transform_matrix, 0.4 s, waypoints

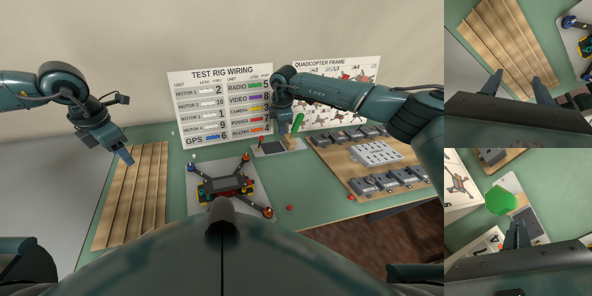R 554 -237 86, -2 -26 -96, -100 9 0, 5. L 377 286 149, 1 0 -100, -58 -81 -1, 62. Base. Head 0 48. Camera 108 0 478, 67 0 -74, 0 -100 0
right matrix: -0.088 -0.996 -0.023 0.554 -0.961 0.090 -0.262 -0.237 0.263 -0.001 -0.965 0.086; gripper: 0.005
left matrix: 0.811 -0.585 0.011 0.377 -0.585 -0.811 0.005 0.286 0.006 -0.010 -1.000 0.149; gripper: 0.062
base: 0.000 0.000 0.000
head: 0.001 0.837

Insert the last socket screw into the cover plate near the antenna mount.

right matrix: 0.094 -0.995 0.028 0.540 -0.960 -0.098 -0.261 -0.220 0.262 -0.002 -0.965 0.122; gripper: 0.000
